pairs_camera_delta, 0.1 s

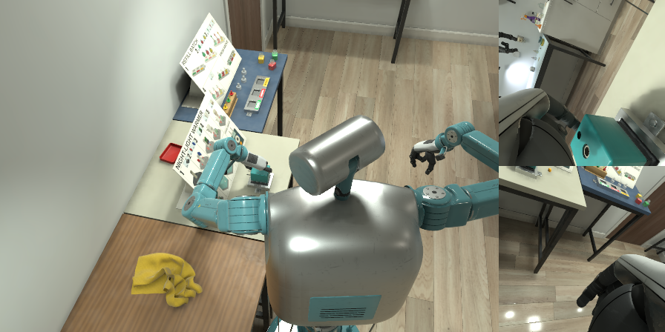R 619 6 1542, 11 78 62, -55 -47 69, 25, tips 15 19 124, 15 75 126, 6 43 74. L 41 13 1719, 16 26 95, -97 -16 20, 42, tips 17 -9 124, 15 -89 126, 6 -45 62. Base. Camera 1419, -6 -63 -77

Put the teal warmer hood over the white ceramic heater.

R: grip=-1 thumb thumb_x=+0 thumb_y=+0 thumb_z=+0 index index_x=+0 index_y=+0 index_z=+0 middle middle_x=+0 middle_y=+0 middle_z=+0 | L: position x=+0 y=+3 z=+4 rotation rx=+0.1 ry=+0.0 rz=+0.0 grip=-15 thumb thumb_x=+1 thumb_y=-16 thumb_z=-2 index index_x=+1 index_y=+17 index_z=+0 middle middle_x=+0 middle_y=+0 middle_z=+0 | base forward=+0 left=+0 turn_left=+0.0
